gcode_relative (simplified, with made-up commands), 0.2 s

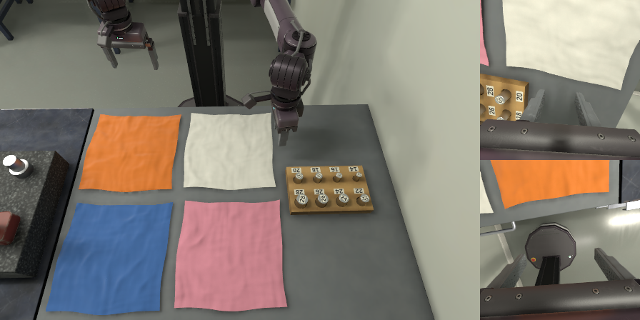R 339 -121 1024, 0 0 -100, 0 -100 0, 110. L 527 303 977, 5 4 -100, -98 -16 -6, 48. Base. Camera 979 214 1626, -49 -2 -87, -5 100 1

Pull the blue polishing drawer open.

T1 G91 G1 X0.0 Y-0.3 Z0.0
T2 G91 G1 X2.7 Y-17.4 Z3.1 A-1.3 B2.2 C-4.3 S47.7
